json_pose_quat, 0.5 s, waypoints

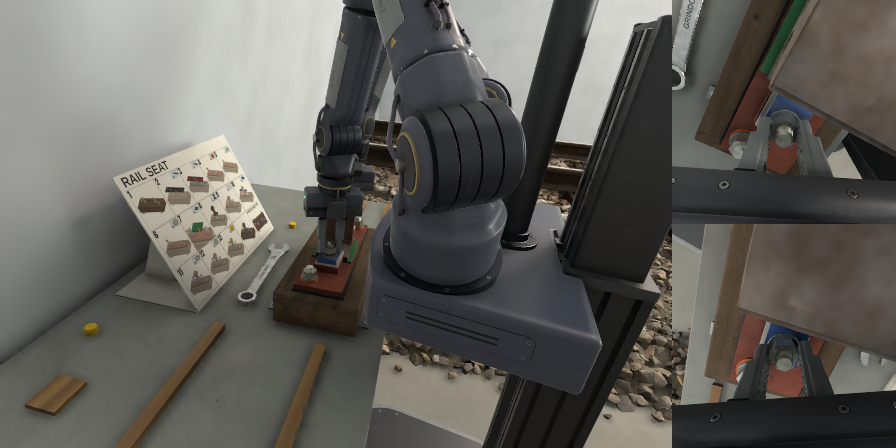R 319 -179 137, 1 0 -100, 83 56 1, 27. L 291 -19 138, 0 0 -100, -83 -56 0, 23. Base. Camera 28 649 514, 32 -85 -42, -92 -39 8
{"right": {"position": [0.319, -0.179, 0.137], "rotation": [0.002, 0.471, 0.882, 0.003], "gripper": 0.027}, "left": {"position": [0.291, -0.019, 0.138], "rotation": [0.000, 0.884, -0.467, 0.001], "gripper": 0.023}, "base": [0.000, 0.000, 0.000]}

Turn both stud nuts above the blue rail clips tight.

{"right": {"position": [0.320, -0.180, 0.138], "rotation": [0.002, 0.477, 0.879, 0.002], "gripper": 0.000}, "left": {"position": [0.291, -0.018, 0.138], "rotation": [0.000, 0.878, -0.479, 0.000], "gripper": 0.000}}
